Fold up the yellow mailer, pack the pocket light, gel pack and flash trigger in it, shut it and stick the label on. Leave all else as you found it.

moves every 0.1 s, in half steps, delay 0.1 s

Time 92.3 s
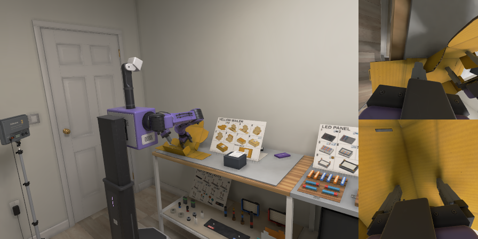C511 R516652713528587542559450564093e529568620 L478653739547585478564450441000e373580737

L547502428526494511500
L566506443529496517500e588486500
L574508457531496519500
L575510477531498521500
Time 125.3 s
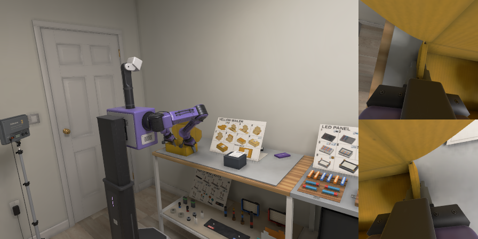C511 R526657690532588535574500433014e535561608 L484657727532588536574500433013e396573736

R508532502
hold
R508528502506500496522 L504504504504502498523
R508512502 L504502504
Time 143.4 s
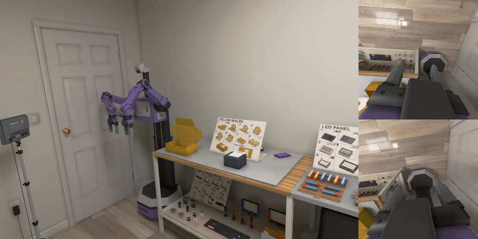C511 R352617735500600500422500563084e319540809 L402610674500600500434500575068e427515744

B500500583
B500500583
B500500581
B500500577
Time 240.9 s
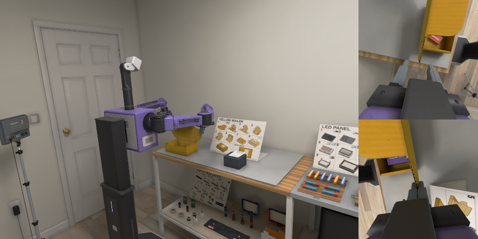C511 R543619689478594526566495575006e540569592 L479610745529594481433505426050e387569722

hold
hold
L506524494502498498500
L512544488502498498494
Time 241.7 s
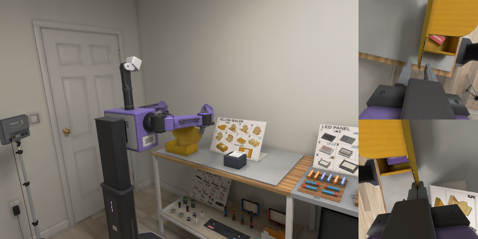C511 R543619689478594527566495575006e540569592 L480618743530594482434507425036e386572722

hold
L500502500500500500482
L500500500
hold
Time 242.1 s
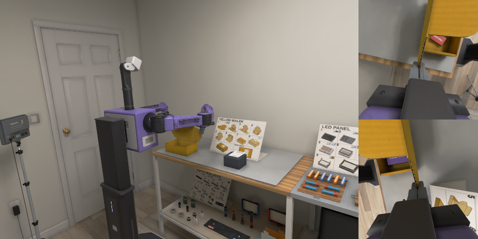C511 R543619689478594527566494575006e540569592 L481619743530594482434507425006e387573721

hold
R498502498502504498500 L498500498502494500500
R487504484508526496500 L487502484504472494500e452508504
R473506473516552491500 L477504467508446488500e414506505
R463506467514574497500 L474504457502426488500e408502504
R457506470508584504500 L480504453496416492500e430496501
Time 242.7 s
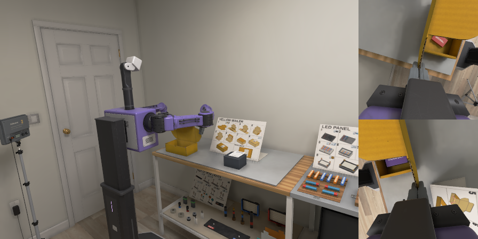C511 R542619688483593532574491567006e542568587 L480620742534593488444510418006e381574722

R457504482504588512500 L490502456488414494500
R458502492503588514500 L500502458486414497500
R456502498502586512500 L506500458488414496500
R454502502500584512500e497478518 L508498456490416498500e514480501
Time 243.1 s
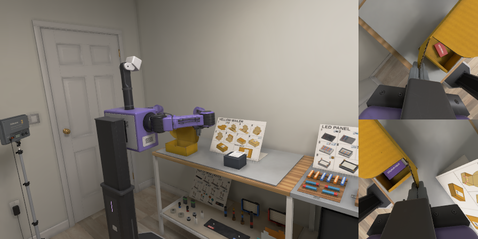C511 R536620684498592540596491526006e543565578 L477620735540592503487509401006e371572722

R454500506500582510500e495478532 L512496457490418498500e526486503
R456500512500582510500e492476544 L516498461492418498500
R459500516500582508500e488470555 L521498465492418498500
R459502520502582506500e483468567 L525498465494418498500
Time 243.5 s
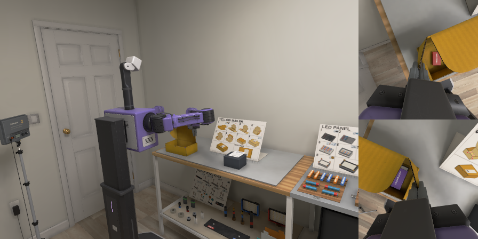C511 R529620684511592538598497481006e542561582 L478620728536592516532503405006e374570722

R461502522504580504500e479474573 L527498467498420496500
R463506520508576500500 L525502467502424492500
R466516509520558491500 L515512469513442481500
R470526495531538479500 L501522470525462471500
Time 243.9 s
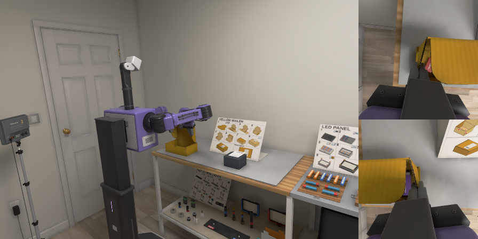C511 R523620687524592532581500441006e540557592 L481620723528592528570500428006e383566722

R471538483541520468500e502514502 L487534471537482465500e480524503
R473546477547508462500e506532498 L479542471542494460500e470540503
R477554477550500458500e504550502 L479550473548500458500e474556499
R479558479550496458500e502560508 L481552477550504458500e480560497
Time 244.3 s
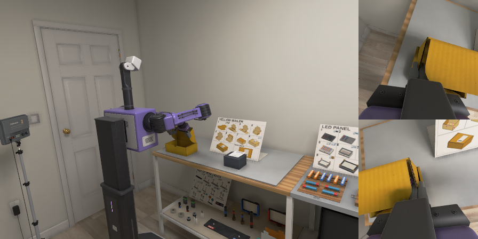C511 R518624685543579543569501428006e539557594 L480625718537580548581498441006e382568722

R483546487539496468500 L487540482539504468500e488550496
hold
L500508496510502492500
hold
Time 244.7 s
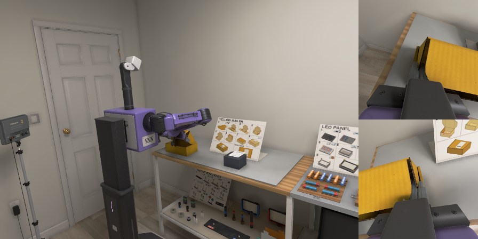C511 R516631682556558560571504430005e539565595 L477631715551558563579496439006e380576722

hold
hold
hold
L502500500500500500512
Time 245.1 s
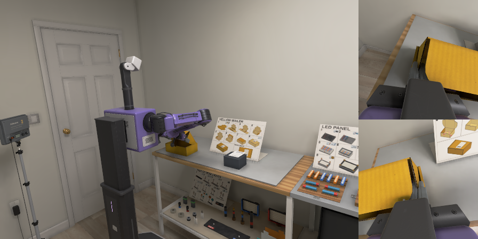C511 R515631682556557560571504430005e539566595 L477632715552557563579496439006e380576722

hold
hold
hold
L492492492
L479476475
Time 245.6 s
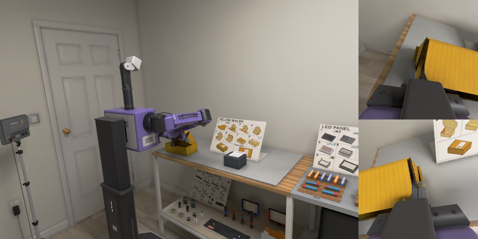C511 R515631682556557560571504430005e539566595 L477632715552557563579496439018e380577722

L468464461
L466462457
L455466484498502512507
L435472527497508534500
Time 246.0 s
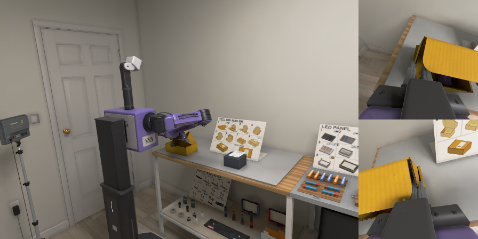C511 R515631682556557560571504430005e539566595 L473626709553557563579496438018e378575722

L426466559494518554507e414440499
L435450569489528567500
L466428553481536567507
L501410528472542561500e494432496
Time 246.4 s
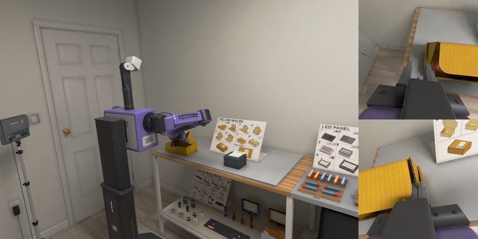C511 R515631682556557560571504430005e539566595 L462620717541571557571515431040e367568722

L536400499468548553506
L559400476466552545500
L576406459465558535505
L586416447465562529500e598462494
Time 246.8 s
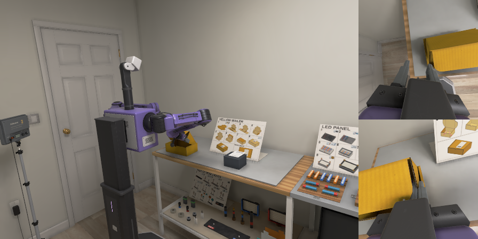C511 R515631682556557560571504430005e539566595 L467606717529589535545520413051e369557722

L594430440467566523506e602480492
L596446436471568519500e610492488
L592468436475572515505e602508486
L584490441480578511500e599516482
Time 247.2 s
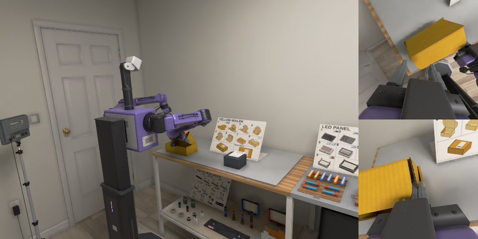C511 R515631682556557560571504430005e539566595 L483594707523597507505506400062e389552720

L572514453486582511506e587534483
L559536468494584510500
L541558486500584512504
L524578507509582514500
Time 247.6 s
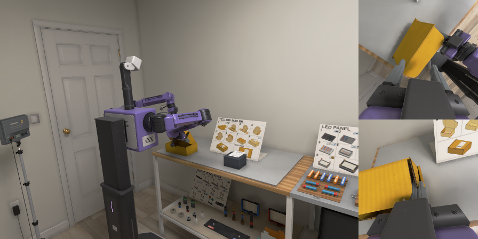C511 R515631682556557560571504430005e539566595 L492596700517598493466499406072e400556717

L511574516510568512500e536546489
L503550516508544508500
L500524508
hold
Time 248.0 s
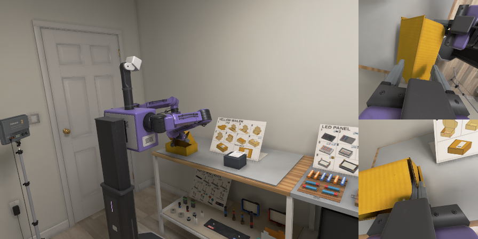C511 R515632682556557560571504430005e539566595 L494607702508599493435500424072e407563715

L500502502
hold
R502502502 L500504502500500500500
L496522498500502500500
L492542494
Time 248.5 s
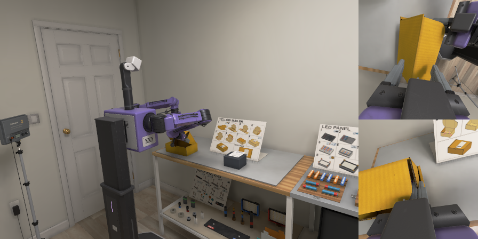C511 R515632682556557560571504430005e539566595 L494607702508599493434500425072e407563715

L490548490
R502502502500500500510 L490542490
R502502502500500500505 L494524492
L496514496
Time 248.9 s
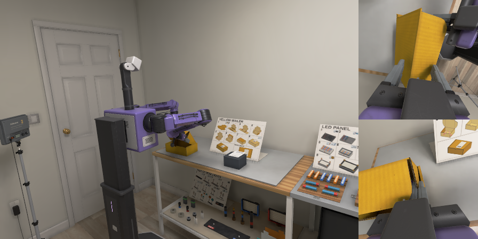C511 R515632682556557560571504430007e539566595 L493613701508599493434500425072e406566716

hold
R498498498498500500507
R483484485
R469468469
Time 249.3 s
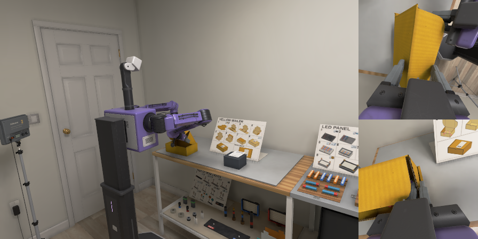C511 R516632682556557560571504430011e539566595 L493615700508599493434500425072e405566716

R462460459
R468464457
R504480450494508498500
R544498440486516499500 L500502500502500498500e500512500
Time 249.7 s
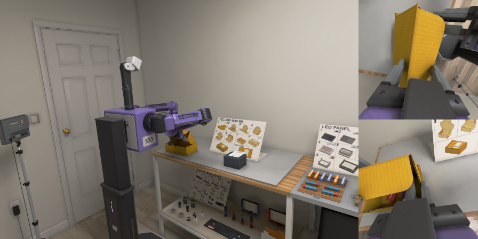C511 R511627676556557560571504430018e540564594 L493615700508599493434500425072e405567716

R575512433480522499500e514494441 L502510504516500487500
R587518430476526501500e515498433 L504520506531500473486
R580518439481532519500 L502530504550500456500
R568514449486540539503 L498534498562502443487
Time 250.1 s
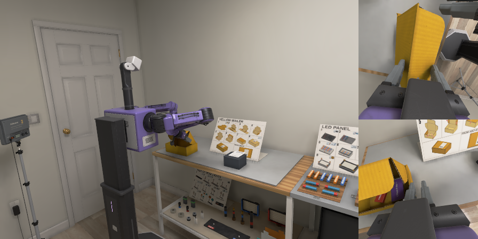C511 R519627667561562549564497424018e542562585 L493616701513599500434508425058e404569717

R556512460490546554500 L492538490564502437500e427542519
R549510466492550560503 L487540484560504440497e434554513
R547510468490554560500 L485542483550504446500
R547508470488556561504 L485544481540506454500
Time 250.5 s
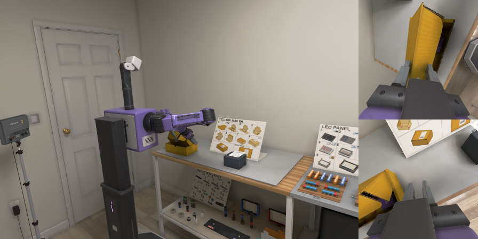C511 R529630659553579531545505411024e543561575 L492622700542585531443551436043e393575720

R545506470486558559500 L487542482533506463500
R545502468482558555505 L487542482527506471500
R543500468478560551500 L489538486521504477500
R543498466474560549504e500496508 L492534488515504481500
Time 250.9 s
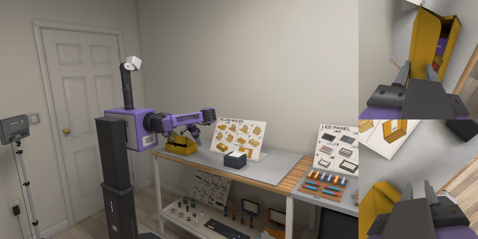C511 R536631654532594512513508401033e543560570 L490628698561566545456575451044e388582720

R541496466470562547500 L494528492510502488500e488528494
R541492464466560543505 L494522492502500498500
R539492464464558539500 L490520488479496525500
R537490467461556534505 L483516483452492552509
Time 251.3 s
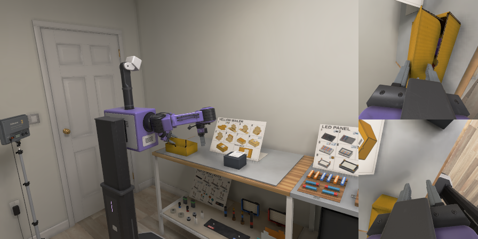C511 R543630648507599490480492402042e543559572 L489633696567557548461581456044e386587719

R537490467457556530500 L479514479439492567500e536456505
R537488467453556528504 L479512477437494567517e536462503
R529490475463542521500 L483518477446498552500
R517492485476526513500 L487526480459500538500
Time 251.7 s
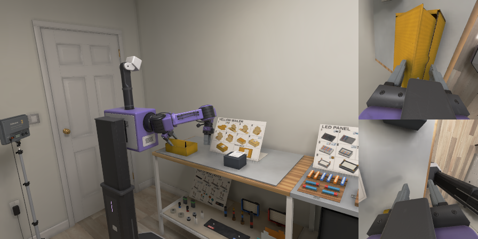C511 R549629643483594470455465418051e542557580 L486635694544584532444553437063e390582719

L489532484473500523500
L494532490483500515500
L496528492490500508500
R500500500500500500503 L498524496
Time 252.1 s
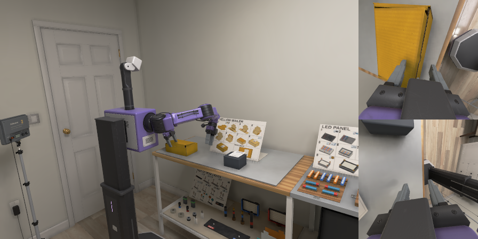C511 R551628641473589463449455427051e541556584 L484639691529595515437531429062e393581719

L498520498
L498518500
hold
hold
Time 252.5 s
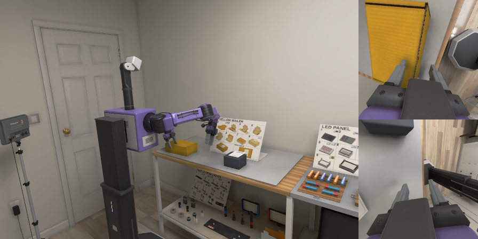C511 R551628641473589463449455427054e541556584 L484643691527595514436528428062e394582719

hold
L500502500
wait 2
L500486500e500498500
L494470504498498502486e496492502
L467454519494496504500
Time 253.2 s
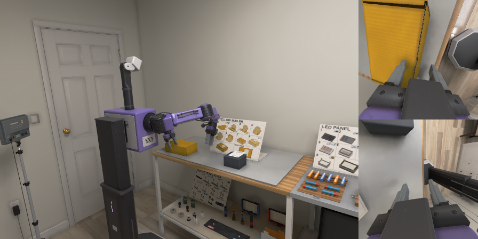C511 R551628641473589463449455427054e541556584 L484643691527595514436528429062e394582719

L433448537490490506483
L406450550484488507500e401466520
L392454558478486509484e384472515
L388458564474486511500e382474507
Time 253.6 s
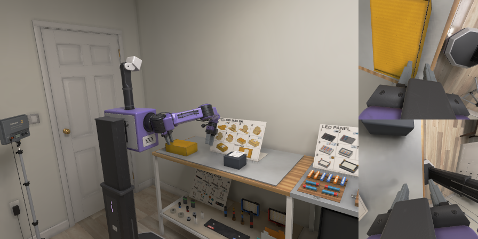C511 R552628641473589463449455427054e541556584 L474635696524597509439522424018e381577722

L391460566475486515484e386472501
L393458566475488517500e398472494
L396454560477490517500
L424464543
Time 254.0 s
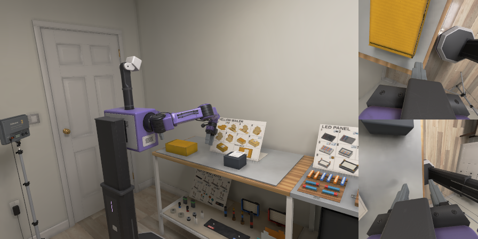C511 R551628641473589463449455427054e541556584 L459630705517598499443509418000e367574722

L455478524490498508500
hold
hold
hold
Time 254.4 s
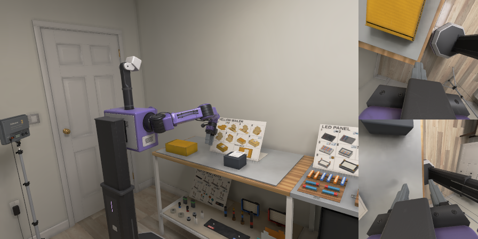C511 R551628641473589463449455427054e541556584 L450625711512599492445500417000e359571721

hold
B504500497
B517500487
B533499474
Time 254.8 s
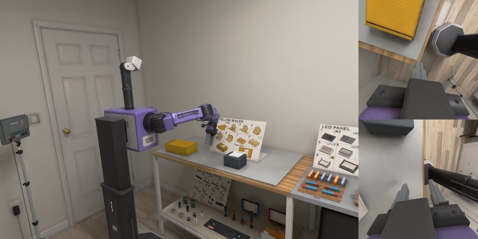C511 R552628641473589463448455427054e543556585 L450625711512599492444500417000e362571723

R508506504 B546498464
B550498461
L508504502 B545499466
B532499476
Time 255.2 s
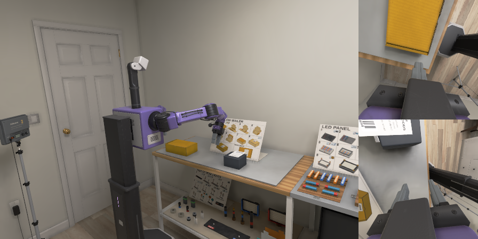C511 R566628641470589466442455432054e551556585 L471625719511599491437500422000e382571737

L490494492
hold
R488492494
hold
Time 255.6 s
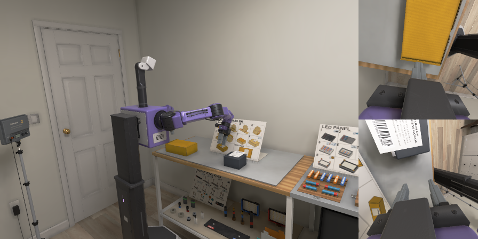C511 R574629640468589467439454435054e555556585 L482626723510599490434499425000e394571745

hold
hold
hold
L496498498
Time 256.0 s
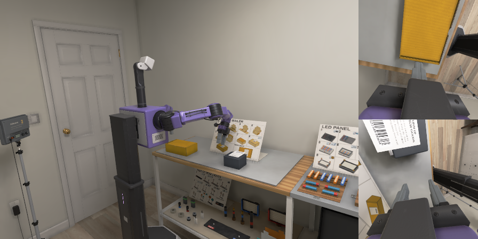C511 R573628640469589467439454435054e555556585 L481625723510599491434500425000e393571744

hold
hold
hold
hold
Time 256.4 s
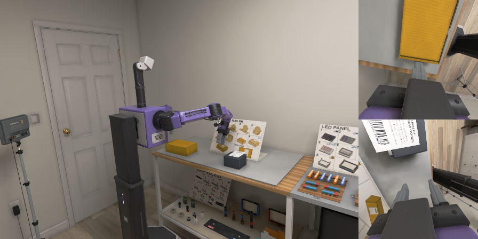C511 R572628640469589467439455435054e555556585 L481625722511599491434500425000e393571744

hold
R504498498500500500503
R530498491502500498500
R563500483504500496505
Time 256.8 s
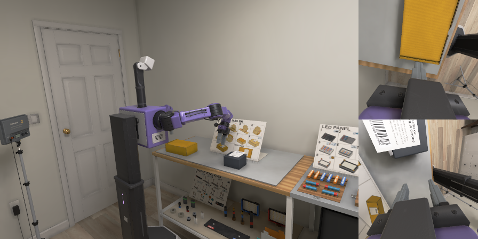C511 R573628640469589467439455435054e555556585 L481625722511599491434500425000e393571744

R589500476
R601500472506498494507e502518512
R603498472506498494500e501518518
R603496472506498494503e499522524
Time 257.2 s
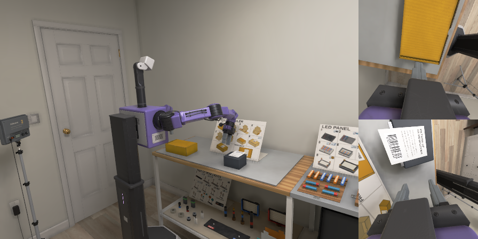C511 R584628637470590469439457434061e555557587 L481625722511599491434500425000e393571744

R605496472506498494500e497526536
R599498474506498494500
R573498481
R542500488
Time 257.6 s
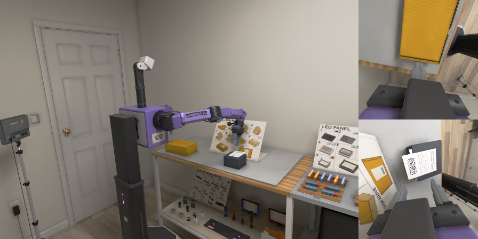C511 R600627633473592472438461432064e555561592 L481625722511599491434500425000e393571744

hold
hold
R500498500500500498500
hold
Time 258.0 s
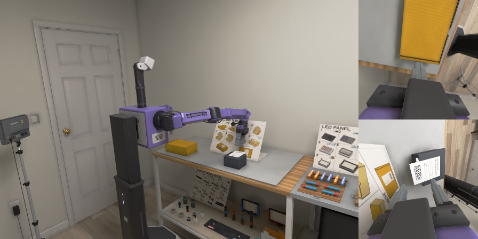C511 R606627631474593472438462431064e555563595 L481625722511599491434500425000e393571744

hold
hold
R493536472
R486570449500502500500
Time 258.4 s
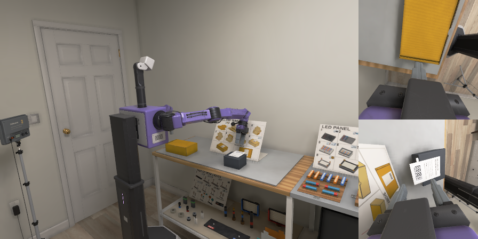C511 R606627631475593472438463431064e555563594 L481625722511599491434500425000e393571744

R480590441
R480584455
R483548473
R487514486e501506472
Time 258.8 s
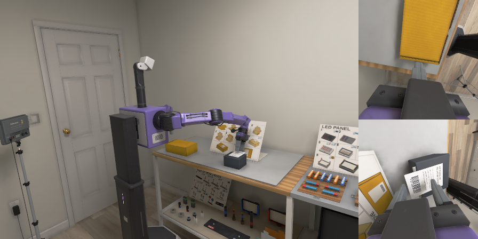C511 R603640623474593472437462432064e556565586 L481625722510599491434500425000e393571744

R490480492
R490466490
R490464488
R488470488
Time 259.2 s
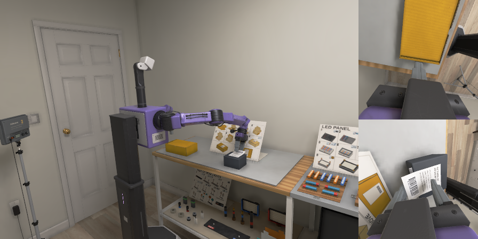C511 R601638622475593473437463432064e556565582 L481625723510599491434500425000e393571744

R496480496
R504494506500500500491
R511502514
R513508516500500500483
